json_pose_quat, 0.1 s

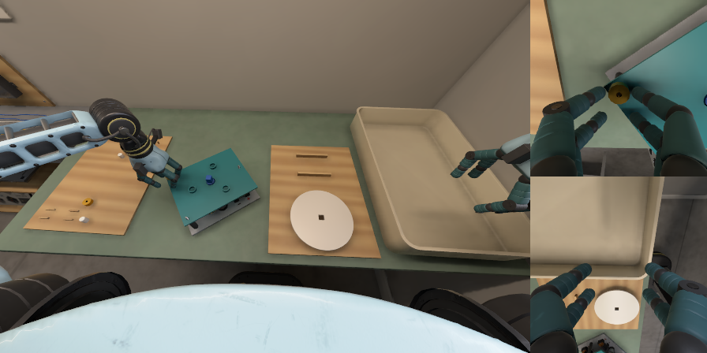R 315 -421 1039, 0 -1 -100, -100 -1 0, 63, tips 19 -40 131, 19 40 131, -19 40 131, -19 -40 131. L 397 314 896, 0 0 -100, 1 -100 0, 31, tips 19 24 131, 19 -23 131, -19 -23 131, -19 23 131. Base. Camera 122 3 1350, 55 2 -84, 4 -100 0
{"right": {"position": [0.315, -0.421, 1.039], "rotation": [0.002, 0.711, -0.703, 0.003], "gripper": 0.063, "thumb": [0.019, -0.040, 0.131], "index": [0.019, 0.040, 0.131], "middle": [-0.019, 0.040, 0.131], "ring": [-0.019, -0.040, 0.131]}, "left": {"position": [0.397, 0.314, 0.896], "rotation": [0.001, -1.000, -0.006, 0.000], "gripper": 0.031, "thumb": [0.019, 0.024, 0.131], "index": [0.019, -0.023, 0.131], "middle": [-0.019, -0.023, 0.131], "ring": [-0.019, 0.023, 0.131]}, "base": [0.000, 0.000, 0.000]}

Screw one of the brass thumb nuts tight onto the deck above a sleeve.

{"right": {"gripper": 0.064, "thumb": [0.019, -0.041, 0.131], "middle": [-0.019, 0.041, 0.131]}, "left": {"position": [0.400, 0.303, 0.896], "rotation": [0.002, -0.946, -0.323, 0.001], "thumb": [0.018, 0.024, 0.131]}}
